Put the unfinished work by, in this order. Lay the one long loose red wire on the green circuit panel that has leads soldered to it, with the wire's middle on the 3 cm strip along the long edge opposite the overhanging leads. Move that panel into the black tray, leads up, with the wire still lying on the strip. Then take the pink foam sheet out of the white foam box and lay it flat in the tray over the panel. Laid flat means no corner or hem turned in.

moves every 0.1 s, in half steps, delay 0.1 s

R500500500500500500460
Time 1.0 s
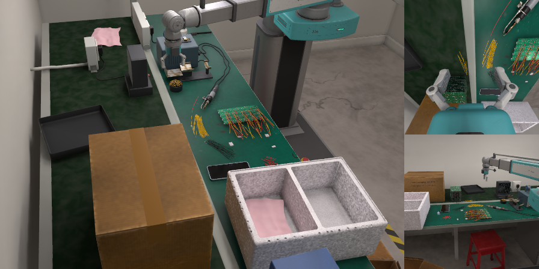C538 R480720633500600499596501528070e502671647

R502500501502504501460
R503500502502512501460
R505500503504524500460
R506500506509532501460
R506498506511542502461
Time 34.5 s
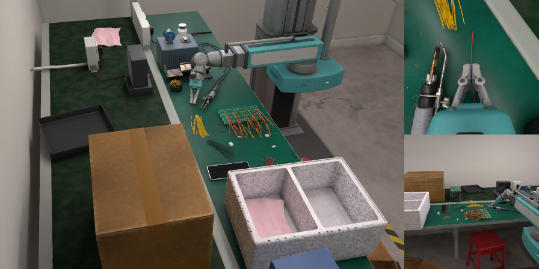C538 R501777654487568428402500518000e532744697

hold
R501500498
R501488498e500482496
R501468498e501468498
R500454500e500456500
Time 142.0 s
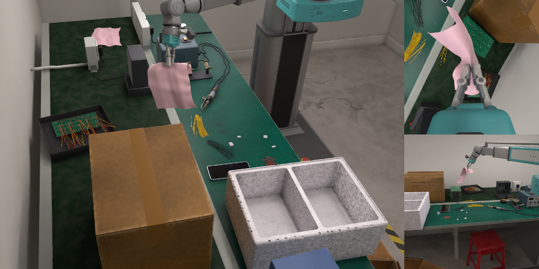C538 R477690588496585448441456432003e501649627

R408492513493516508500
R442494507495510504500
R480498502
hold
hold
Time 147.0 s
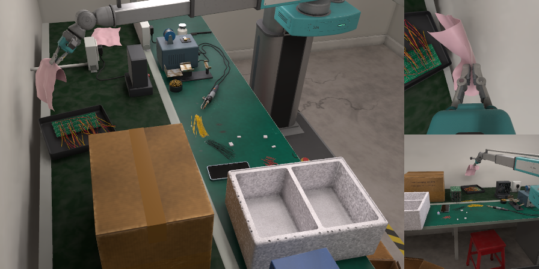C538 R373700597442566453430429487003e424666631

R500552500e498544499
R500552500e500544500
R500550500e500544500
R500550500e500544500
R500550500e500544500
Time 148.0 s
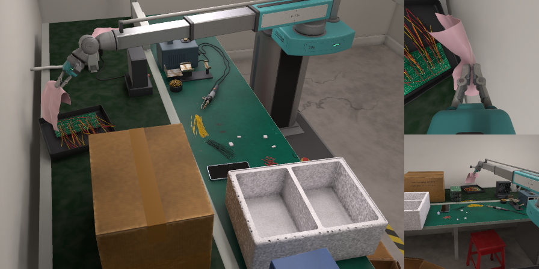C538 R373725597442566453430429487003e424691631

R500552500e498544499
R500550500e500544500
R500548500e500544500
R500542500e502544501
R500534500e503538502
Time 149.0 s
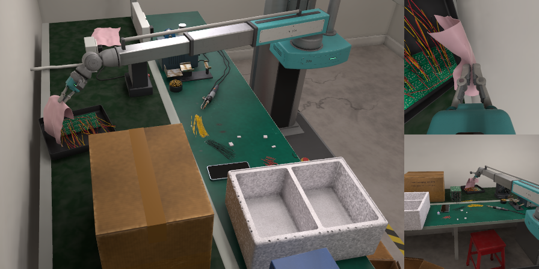C538 R373741597441565452431428488003e424709631

hold
R505506503503498495500
R513512505506496490500
R518518509506496485500
R523524512510496480500
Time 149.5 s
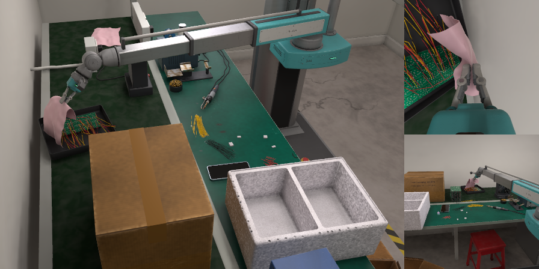C538 R374742598445569453428432485003e424709632

R530532516513494475500
R537534520516492470500
R539532521517492468500
R537530520515492467500
R537526520515490467500
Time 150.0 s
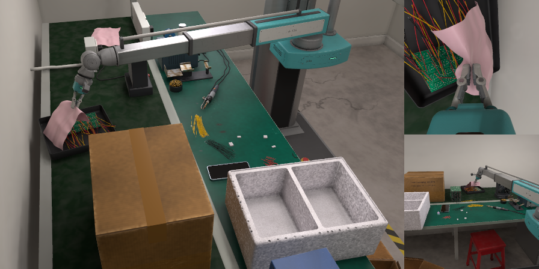C538 R384751602468586460415455473003e423709633

R537522520515490467500
R537518520517492468500
R537514520517492468500
R533508515513492470500
R525504513510494476500
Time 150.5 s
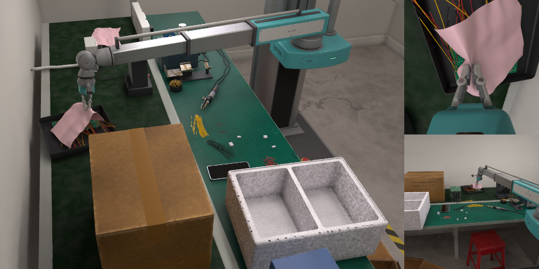C538 R394756607498596471409487461003e418709632

R520502510509496482500
R515500506507496488500
R508500502
R502500501501500498500
hold
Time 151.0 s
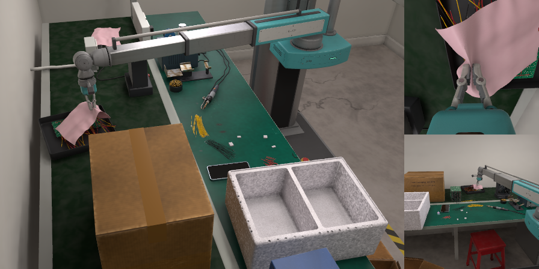C538 R398756609511597477409500458003e416709631

hold
R500500500500504500500
R498500499500508500500
R498500499500512500500
R498500499502514501500
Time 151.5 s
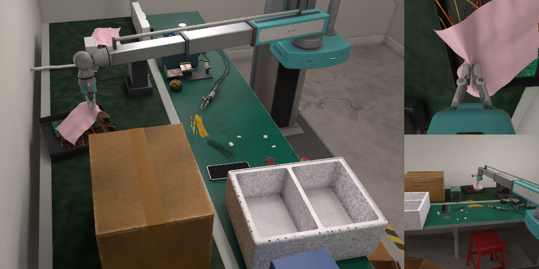C538 R398756609510597477408500462003e416709631

R496500500502520501500
R496500500502524501500
R496500500502524501500
R497500498502524501500
R497500498502522501500
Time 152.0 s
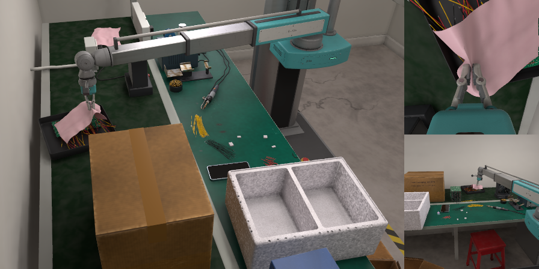C538 R397756609505597476402500481003e417709631

R498500499502518501500
R498500499502512501500
R498500499500508500500
R500500500500506500500
hold
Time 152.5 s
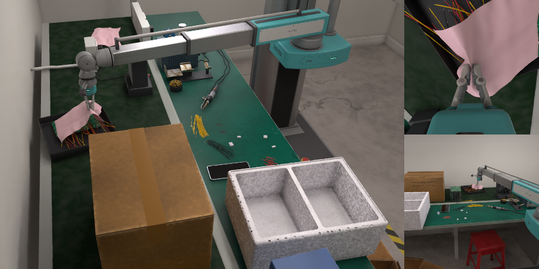C538 R396757609501597477400500494003e418709631

hold
hold
R500504500
R500518500e498518499
R500534500e498534499
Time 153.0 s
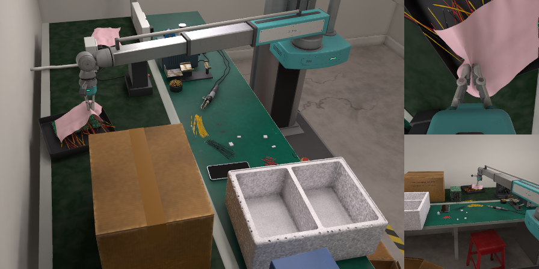C538 R396757609501597477400500495003e419709631

R500542500e498542499
R500538500e498538499
R500524500e498526499
hold
hold
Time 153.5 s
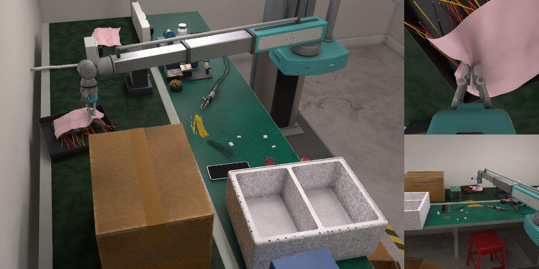C538 R396766609501597477400500495003e418718631

hold
R500500500
hold
hold
R497500493501492498500
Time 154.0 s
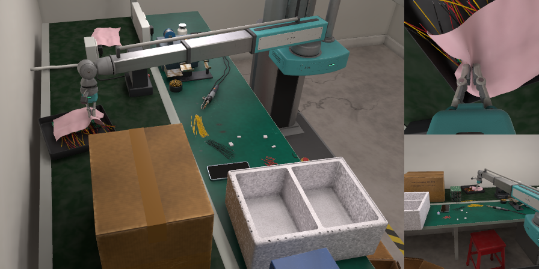C538 R396766609501597477400500495003e418718631

R495500488501484498500
R496500491500488500500
hold
hold
hold
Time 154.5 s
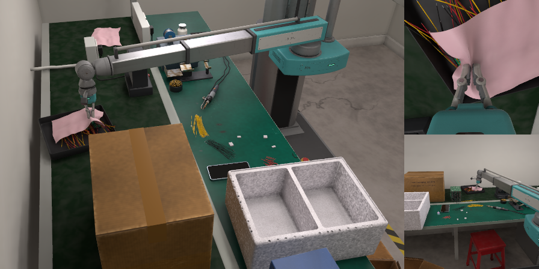C538 R395766607503597478401500487003e417718629

hold
R501500498500500500527
hold
R500500500
hold
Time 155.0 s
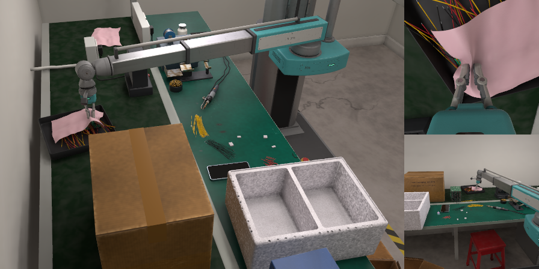C538 R396766607503597478401500487009e417718629

hold
hold
hold
hold
R500500500500500500516
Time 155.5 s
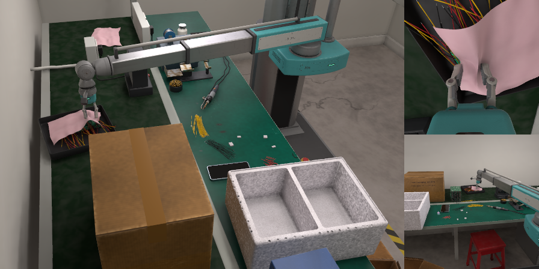C538 R395766607503597478401500487030e417718629

hold
hold
hold
hold
hold
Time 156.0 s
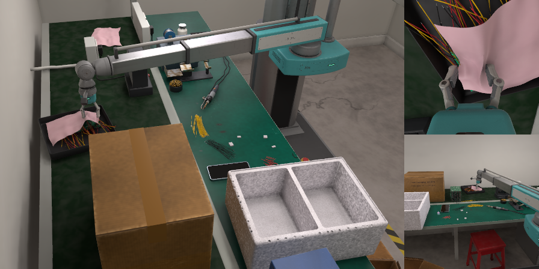C538 R395766607503597478401500487046e417718629

hold
hold
R500496500
R500486500e500486500
R500470500e500472500
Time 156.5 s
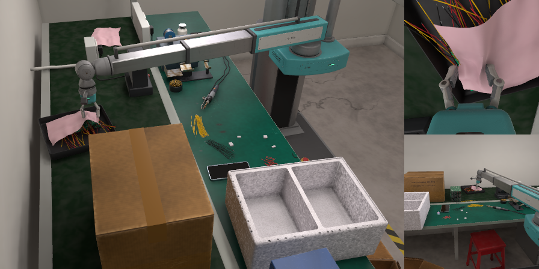C538 R395765607503597478401500487046e417718629

R500456500e500460500
R500446500e501456503
R500440500e500456504
R500442500e501456503
R502444501e500456500
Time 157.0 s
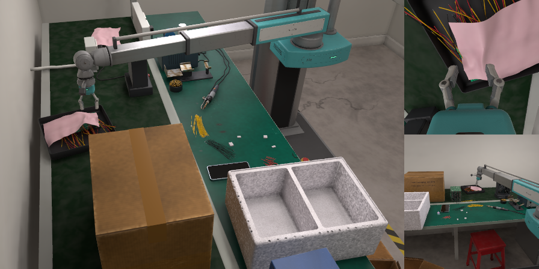C538 R395754607503597477401500487046e417708629

R500442500e500456500
R500444500e500456500
R500446500e500456500
R500452500e499456497
R500466500e500466496
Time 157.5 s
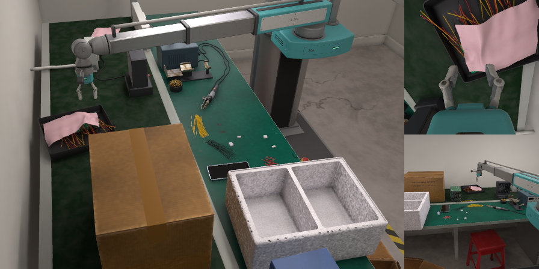C538 R395741607503597477401500487046e417695629

hold
hold
hold
hold
R486500473
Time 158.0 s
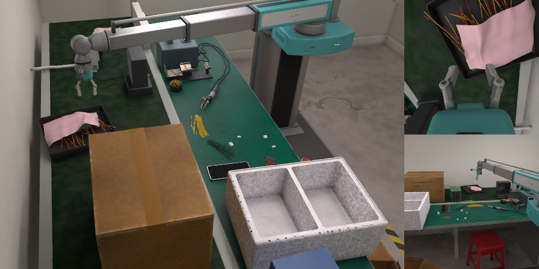C538 R395738607503597478401500487046e417691629

R471500450
R477502461
hold
hold
hold
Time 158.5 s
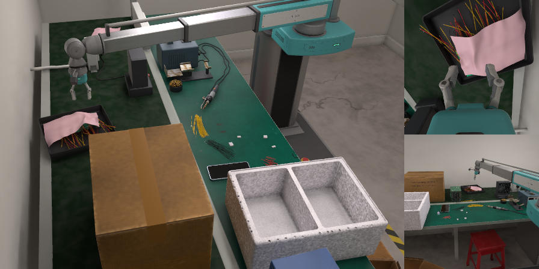C538 R391739600503597478401500487046e412691622

hold
R500506500e500508500
R500522500e500522500
R500538500e501536498
R500550500e501544498
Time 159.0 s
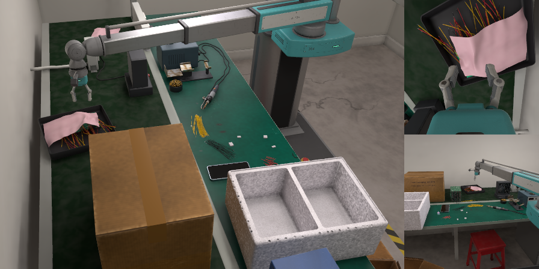C538 R391742600503597478401500487046e413693623

R500558500e502544497
R500556500e502544497
R500556500e501544498
R500556500e500544500
R500556500e500544500
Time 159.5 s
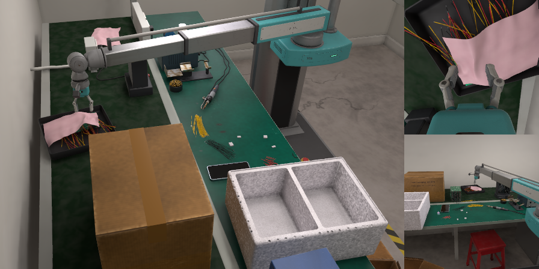C538 R391754600503598479401500487046e413706622

R500552500e500544500
R500544500e501544503
R500528500e501528503
hold
hold
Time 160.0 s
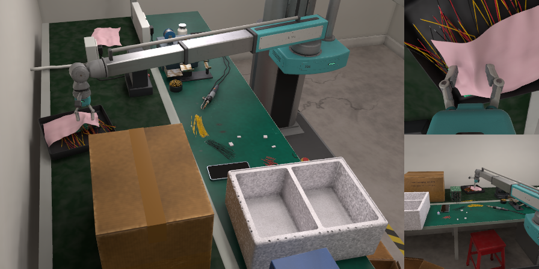C538 R391765600503597478401500487046e413717622

R500498500500500500484
hold
hold
hold
hold
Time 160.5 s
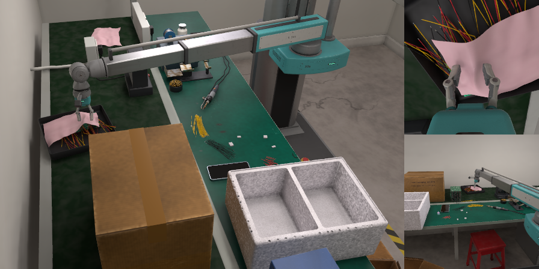C538 R391764600503597478401500487033e413717622

hold
R500500500500500500484
hold
hold
hold
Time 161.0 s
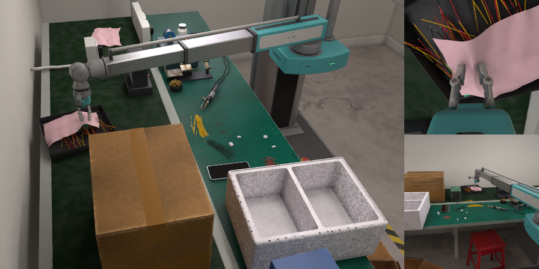C538 R391764600503597478401500487017e413717622

hold
hold
hold
hold
hold
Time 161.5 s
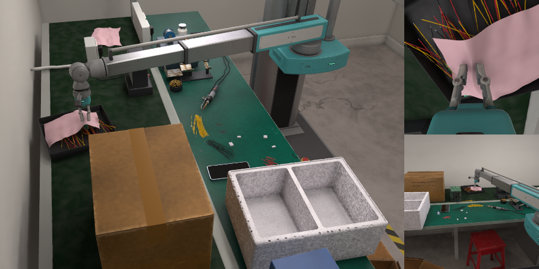C538 R391764600503597478401500487014e413717622

hold
hold
hold
hold
hold
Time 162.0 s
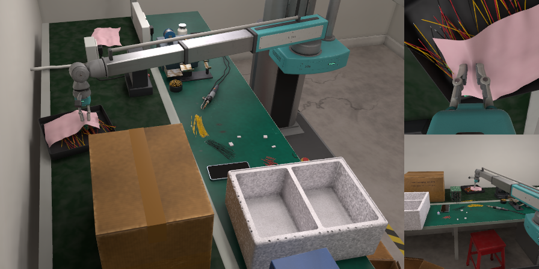C538 R391764600503597478401500487014e413717622

hold
hold
hold
hold
hold
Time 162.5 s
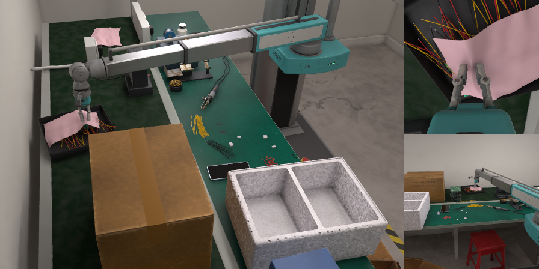C538 R391764600503597478401500487014e413717622

hold
hold
hold
hold
hold
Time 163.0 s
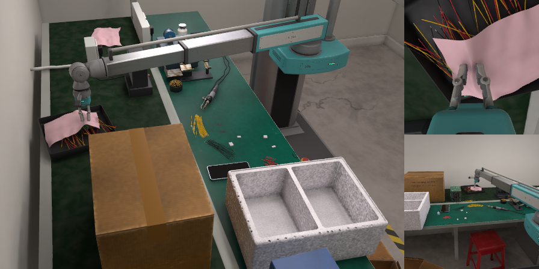C538 R391764600503597478401500487014e413717622

hold
hold
hold
hold
hold
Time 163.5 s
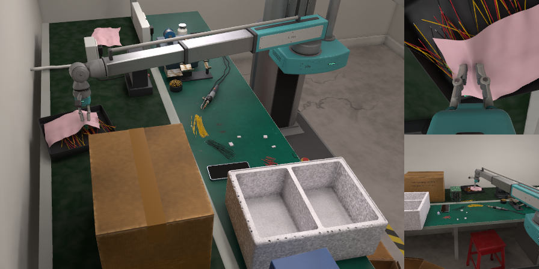C538 R391764600503597478401500487014e413717622

hold
hold
hold
hold
hold
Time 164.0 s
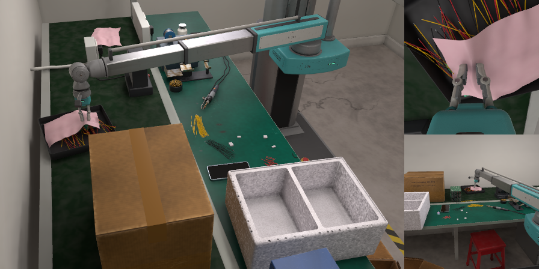C538 R391764600503597478401500487014e413717622

hold
hold
hold
hold
hold
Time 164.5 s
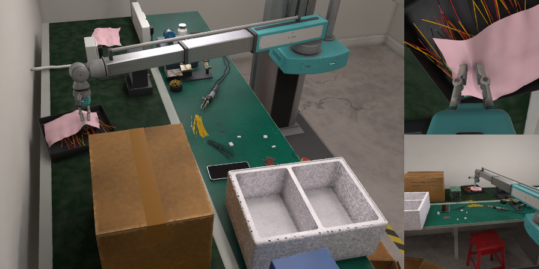C538 R391764600503597478401500487014e413717622

hold
hold
hold
hold
hold
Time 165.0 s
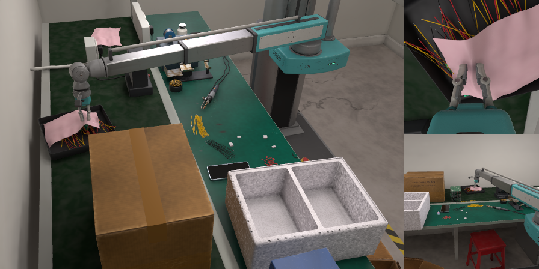C538 R391764600503597478401500487014e413717622

hold
hold
hold
hold
hold
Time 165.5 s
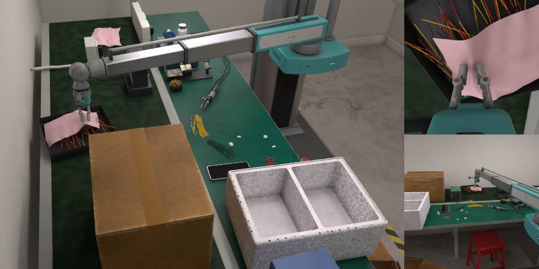C538 R391764600503597478401500487014e413717622

hold
R500500500500500500493
R500500500500500500493
R500500500500500500494
hold
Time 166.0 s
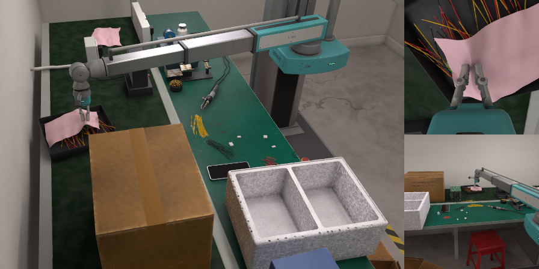C538 R391764600503597478401500487005e413717622

R500500500500500500495
hold
hold
hold
hold
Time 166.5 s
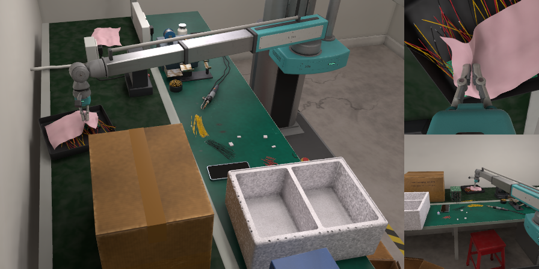C538 R391764600503597478401500487002e413717622

hold
hold
hold
R500494500
R500482500e502484501
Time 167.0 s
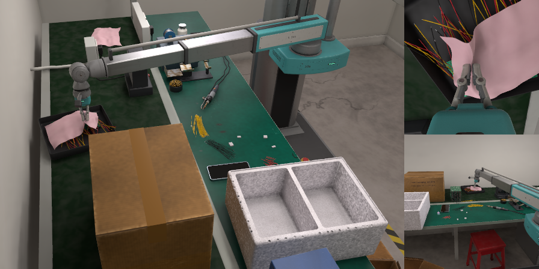C538 R391764600503597478401500487002e413717622

R500472500e502472501
R500470500e502472501
R500482500e502482501
R500494500
hold
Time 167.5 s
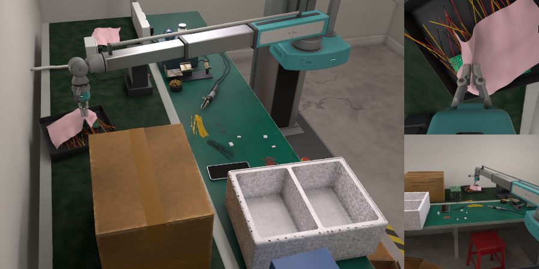C538 R391759600503597478401500487002e413711622

hold
hold
R514498508
R529498517
R536498521499500502500
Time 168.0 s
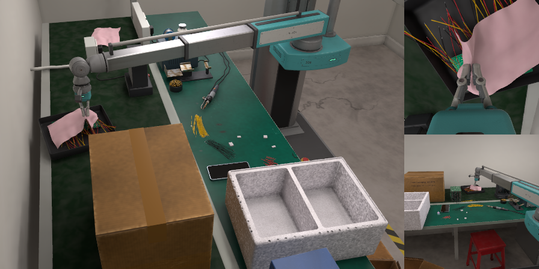C538 R393759601503597478401500487002e414711623

R531500518
R519500511
hold
hold
hold
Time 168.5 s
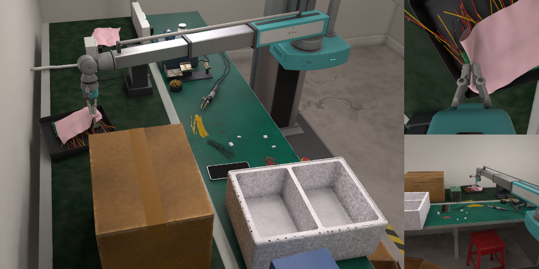C538 R399759605503597477401500487002e420711627

hold
R501490498e501490498
R501476498e501476498
R500466500e501466498
R500470500e500470500
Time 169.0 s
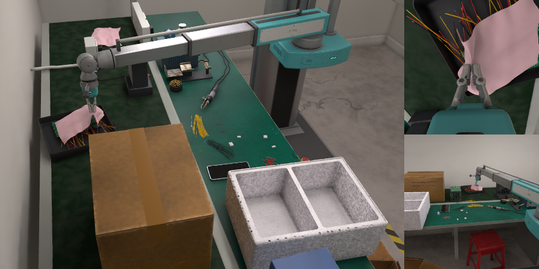C538 R399755604503597477401500487002e420709627

R500482500e500482500
hold
hold
R505502503502498489500
R509498505503496479500
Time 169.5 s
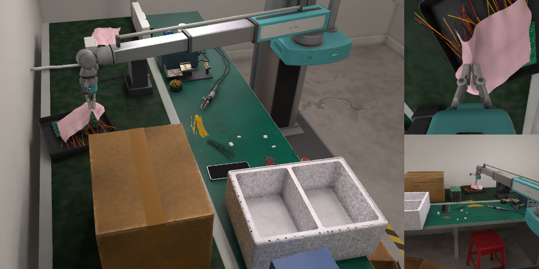C538 R399752604504597477401501487002e420704627

R508496507504496474500
R509494505504496477500
R507496504502496485500
hold
hold
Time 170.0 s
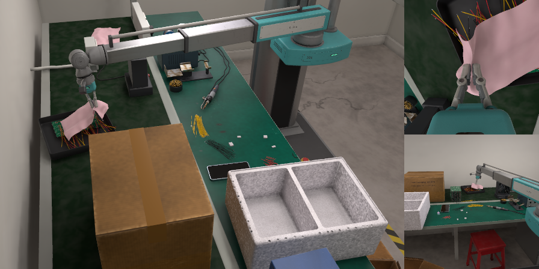C538 R401751606522596480403519484002e413704626

hold
R498502499
R500510500e499510497
R500526500e501526498
R500542500e501538498
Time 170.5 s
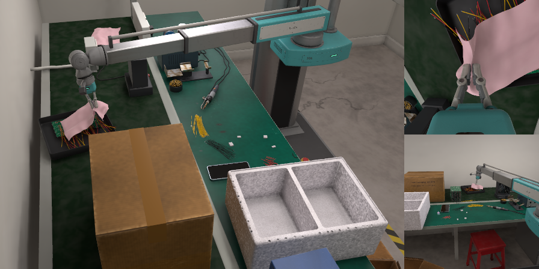C538 R401753606522596480403519483002e413705626

R500550500e502544497
R500548500e501544498
R500538500e498540499
R500522500e498522499
hold
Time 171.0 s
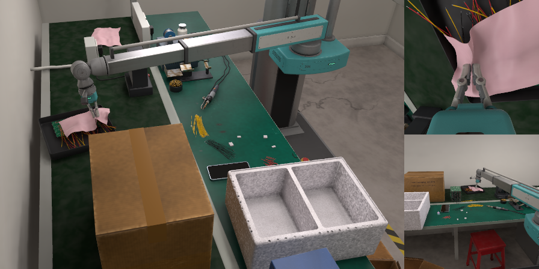C538 R401764606522596480403518483002e413717626

hold
hold
hold
hold
R500496500
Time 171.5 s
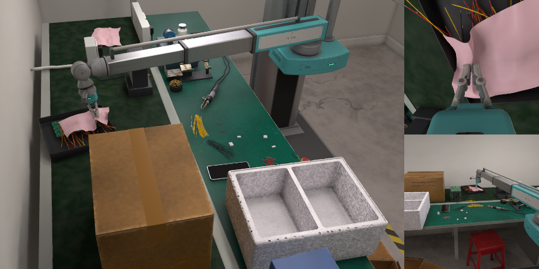C538 R401764606522596480403518483002e413718626

R500488500e501488498
R500472500e501472498
R500456500e498462499
R500444500e497456501
R500442500e496456502
